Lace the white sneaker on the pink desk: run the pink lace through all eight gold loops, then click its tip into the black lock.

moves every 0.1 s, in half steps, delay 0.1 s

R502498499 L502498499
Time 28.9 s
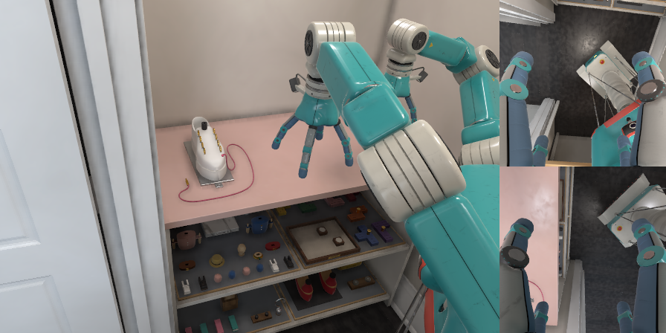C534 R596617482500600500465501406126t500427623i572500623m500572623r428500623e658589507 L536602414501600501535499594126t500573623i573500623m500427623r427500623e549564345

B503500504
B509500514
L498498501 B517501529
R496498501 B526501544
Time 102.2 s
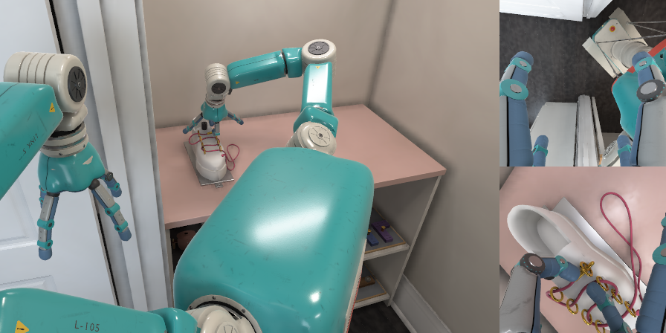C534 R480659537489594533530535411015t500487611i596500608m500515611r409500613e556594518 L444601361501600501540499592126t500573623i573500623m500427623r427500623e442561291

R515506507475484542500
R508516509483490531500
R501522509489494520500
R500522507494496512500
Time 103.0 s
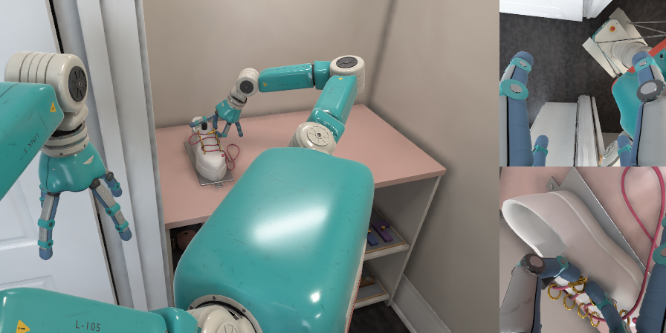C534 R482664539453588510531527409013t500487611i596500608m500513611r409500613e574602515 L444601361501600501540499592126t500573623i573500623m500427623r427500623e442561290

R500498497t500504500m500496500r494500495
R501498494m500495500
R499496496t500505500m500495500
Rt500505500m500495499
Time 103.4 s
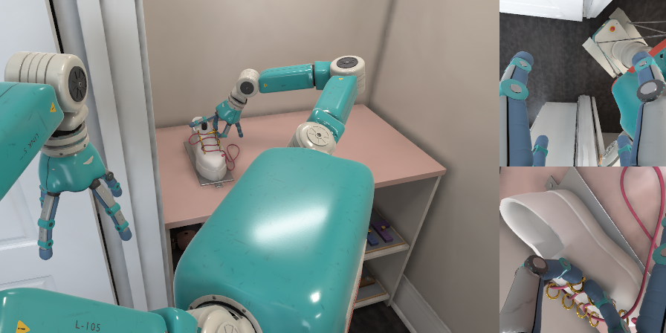C534 R482664538453588510531527409006t500490611i596500608m500510612r405500610e575602514 L444601361501600501540499592126t500573623i573500623m500427623r427500623e442561290

Rt500505500m500494499
Rt500505500
R499498498t500501499m500498498
R502498499t500503496i497500503m500495495r502500502
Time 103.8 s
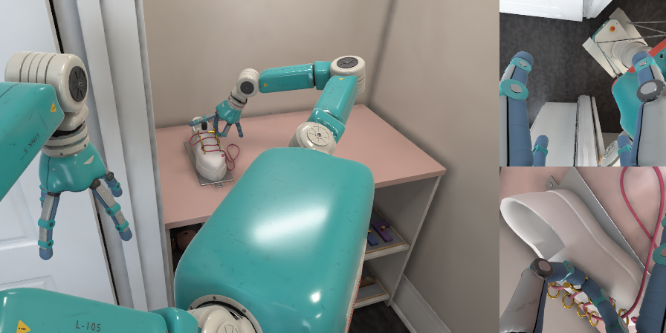C534 R482664538453588510531527409000t500494612i596500608m500507612r404500608e575602514 L444601361501600501540499592126t500573623i573500623m500427623r427500623e442561290

R509496503t500504495i495500504m500493493r506500505
R522492507500500497500t500503497i495500504m500494496r507500506
R538490513501500494500t500502499i495500504m500496498r506500505
R550490519500494490500i495500504m500497498e526516489
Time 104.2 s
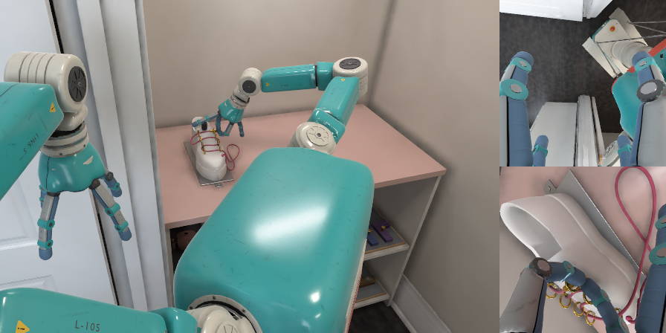C534 R485663539455588510531527409000t500494611i592500612m500507611r409500613e576603514 L444601361501600501540499592126t500573623i573500623m500427623r427500623e442561290

R561492531500474478500i495500504m500497498r501500501e514514495
R569496542497456471500m500497498
R570508551496448466500i499500501m500497498
R563520559497448468500t500502498m500496497
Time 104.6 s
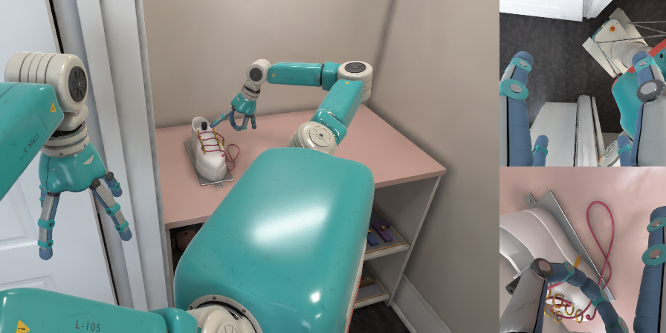C534 R499663546468595500554518418000t500495610i587500616m500506610r411500614e579605513 L444601361501600501540499592126t500573623i573500623m500427623r427500623e442561291

R556534566502452472500t500503498m500495497r501500501
R548544569504458475500i499500500m500495497r502500502
R544550567507460478500t500503498i498500501m500494497r503500502
R541554562509464482500t500502499i497500502m500496498r504500503
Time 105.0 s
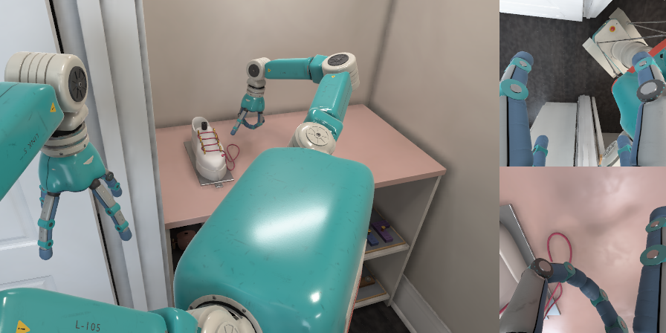C534 R511671560490599493581504441000t500495610i586500616m500505610r412500615e570601516 L444601361501600501540499592126t500573623i573500623m500427623r427500623e442561290

R533562550511472488500t500501499i497500502m500498499r501500501
R523566533511480492500i498500501r499500499e472512512
R501552509508488494500t500501499i501500499r497500498e481514508
R485534489r497500497
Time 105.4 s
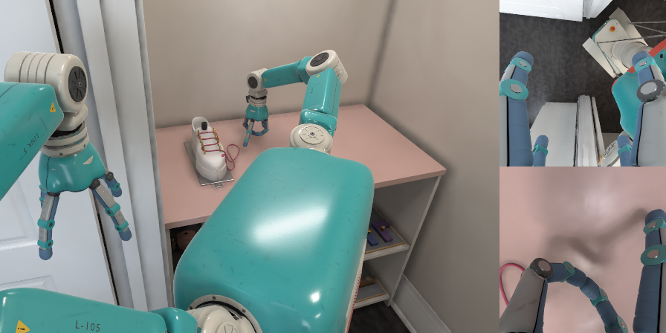C534 R517685569500600499590500457000t500495610i583500618m500505610r414500617e561601520 L444601361501600501540499592126t500573623i573500623m500427623r427500623e442561290

R474520479i502500499r496500497
R476514480501500502500i501500499m500498499r496500497
R485506489
R494500495i499500500
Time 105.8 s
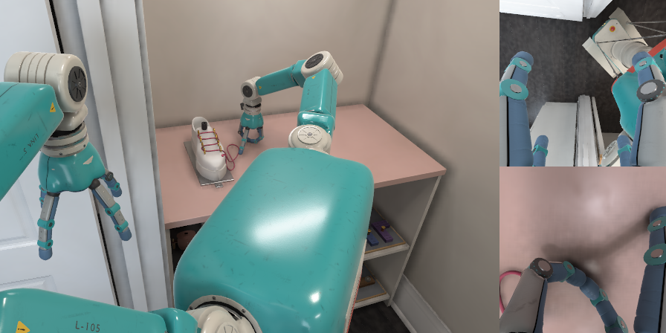C534 R512689566500600500591500458000t500495611i587500615m500505610r412500615e558602521 L444601361501600501540499592126t500573623i573500623m500427623r427500623e442561290

Rt500503498i498500501m500495497
Rt500505497i495500503m500493495r501500501
R502496499i496500502r499500500
R502478499t500501498i499500501m500498497r499500499
R500458500t500495500i503500498m500505500r497500497
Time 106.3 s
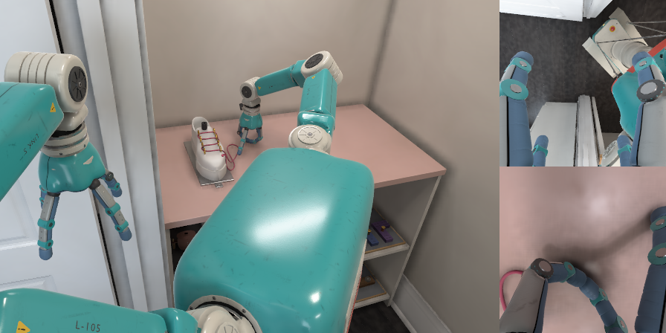C534 R511689565500600500591500459000t500495610i587500616m500505610r411500614e557602521 L444601361501600501540499592126t500573623i573500623m500427623r427500623e442561291

R500438500t500490501i510500493m500509501r493500494
R501424502i510500493m500509501
R500420500i507500495m500507501r494500495
R500420500r495500495
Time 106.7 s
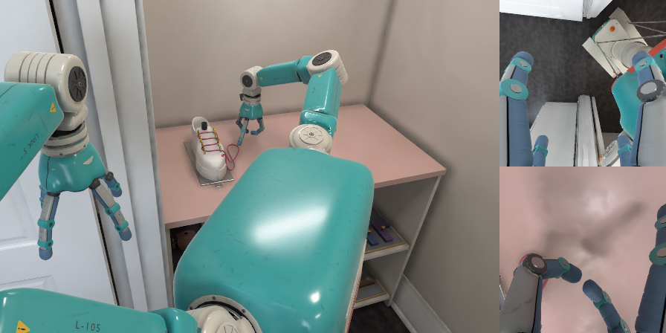C534 R511677565500600500591500458010t500487611i593500611m500511610r408500612e562601519 L444601361501600501540499592126t500573623i573500623m500427623r427500623e442561291

R500420500r497500497
R498422497500502500500r497500497
R487432485498512504500
R473444472496524508500
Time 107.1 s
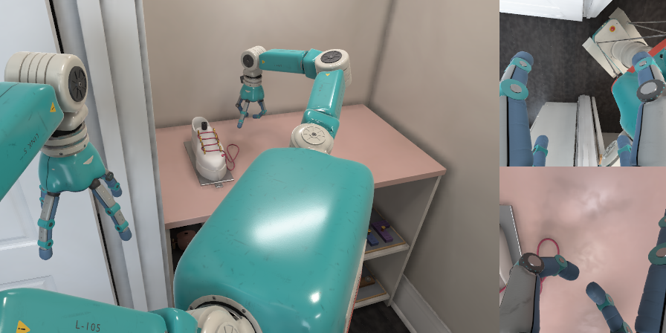C534 R511661565500600500591500458016t500485611i596500609m500515611r407500611e565599518 L444601361501600501540499592126t500573623i573500623m500427623r427500623e442561291

R460464457493536515500
R452484448493542522500
R448494443494544526500
R448494443494544526500
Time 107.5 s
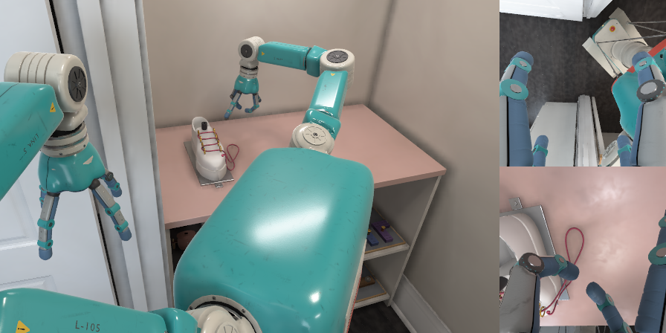C534 R503653557489599498578507437016t500485611i596500609m500515611r407500611e568599517 L444601361501600501540499592126t500573623i573500623m500427623r427500623e442561291

R448494443496544529500
R448496443497542531500
R451502447498540533500
R456508450498536533500e526514492
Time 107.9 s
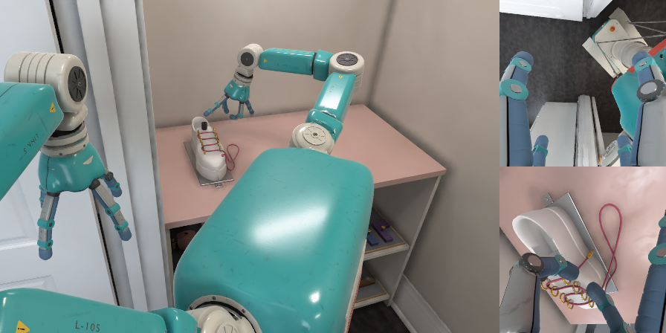C534 R491652545468595503551520416016t500485611i596500609m500515611r407500611e573600514 L444601361501600501540499592126t500573623i573500623m500427623r427500623e442561291

R472522466499524523500
R486534483499512513500
R498540494
R500534497
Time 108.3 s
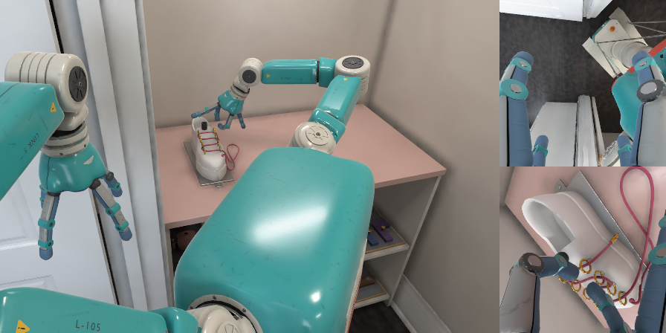C534 R484657538454588510531527409016t500485611i596500609m500515611r407500611e577602513 L444601361501600501540499592126t500573623i573500623m500427623r427500623e442561290

R502518499
hold
hold
hold
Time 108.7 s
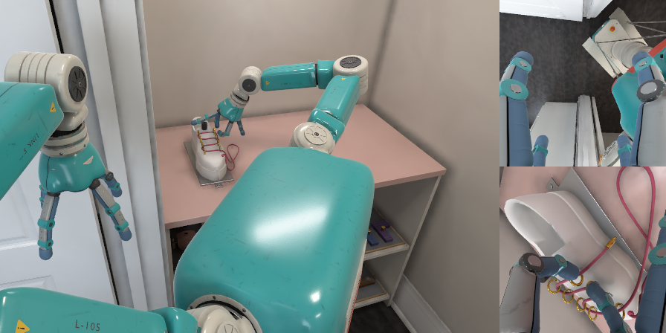C534 R483662538454588510531527409016t500485611i596500609m500515611r407500611e576601514 L444601361501600501540499592126t500573623i573500623m500427623r427500623e442561290

R502504503481504504500
R506512505460508509500
R507516507449512511500
R506518505450514508500
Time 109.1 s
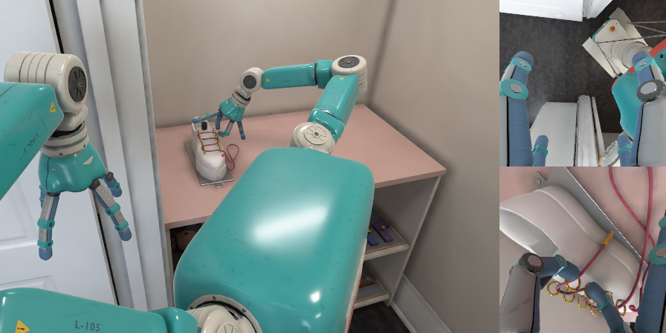C534 R484664538450587495526510404016t500485611i596500609m500515611r407500611e576601514 L444601361501600501540499592126t500573623i573500623m500427623r427500623e442561290

R501516502463512506500
R497512500479508505500
R494510499491504501500
R493510497
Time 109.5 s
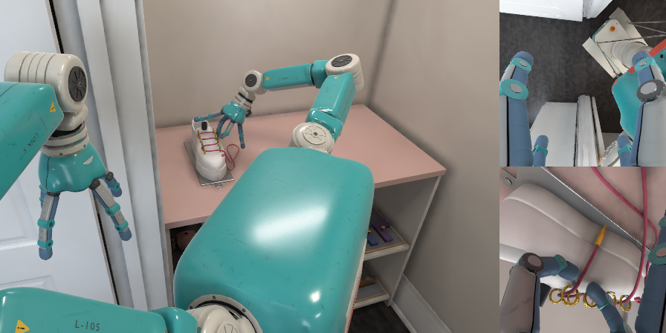C534 R484667538445581479519488403016t500485611i596500609m500515611r407500611e573601515 L444601361501600501540499592126t500573623i573500623m500427623r427500623e442561290

hold
R500500497
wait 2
Rt500504500m500497501
Rt500505500m500496501
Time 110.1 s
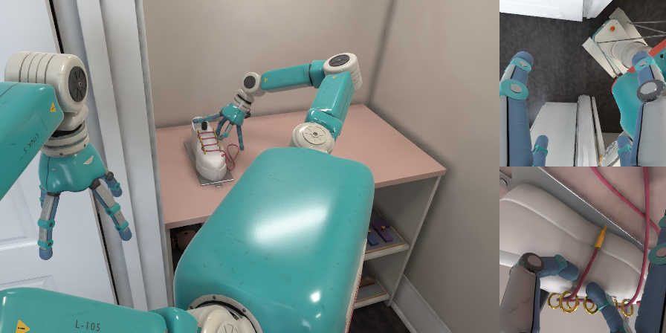C534 R483669538446581479519487403015t500485611i596500609m500514610r407500611e571601516 L444601361501600501540499592126t500573623i573500623m500427623r427500623e442561290

Rt500505500
Rt500505500m500496501
Rt500505500m500496501
Rt500505500m500496501
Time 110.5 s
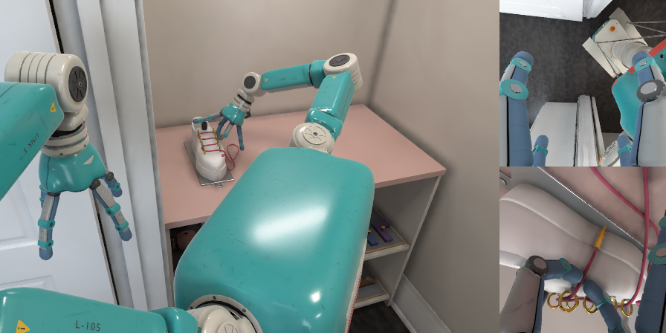C534 R483669538446581479519487403006t500491611i596500609m500510610r407500611e571601516 L444601361501600501540499592126t500573623i573500623m500427623r427500623e442561290

Rt500505500m500496501
Rt500505500m500495500
Rt500506500m500494501
Rt500503498m500497498
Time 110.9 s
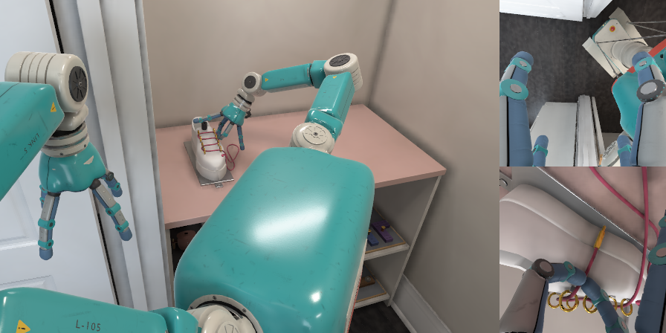C534 R483668538446581479519488403000t500495612i596500609m500507612r407500611e571601516 L444601361501600501540499592126t500573623i573500623m500427623r427500623e442561290

Rt500506496i499500501m500493495r499500499
Rt500508494i495500504m500490493r502500502
Ri494500505r505500504
R499496498t500507495r505500504
